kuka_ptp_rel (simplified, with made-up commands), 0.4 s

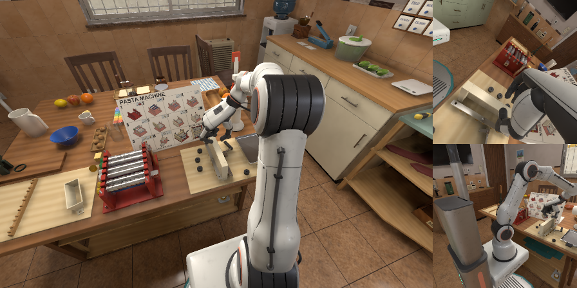R joints 18 23 95 8 93 -149, 570 -45 141, 1 -1 -100, 0 100 -1, 16, tips 24 40 154, 24 93 156, 9 62 105, -14 57 94, -30 55 85. Torso joints 417. Base. Head -18 46. Camera 19 132 725, 66 -21 -72, -30 -95 0

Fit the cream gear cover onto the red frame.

PTP_REL {A1 -0.18, A2 0.78, A3 0.47, A4 0.50, A5 -1.05, A6 -0.40}
GRIP(16.2)
